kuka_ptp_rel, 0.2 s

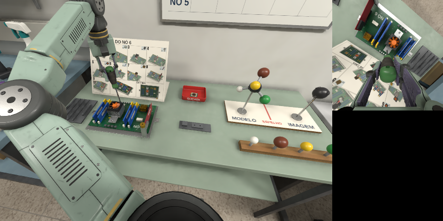R joints -68 107 77 66 79 108 144, 730 324 199, 0 0 -100, -55 83 0, 31. Torso joints 598. Base. Head 9 46. Camera 236 12 529, 69 10 -72, 15 -99 0

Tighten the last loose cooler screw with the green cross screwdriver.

PTP_REL {A1 -0.22, A2 0.96, A3 1.00, A4 -0.16, A5 -1.38, A6 -0.42, A7 -23.44}
GRIP(21.7)
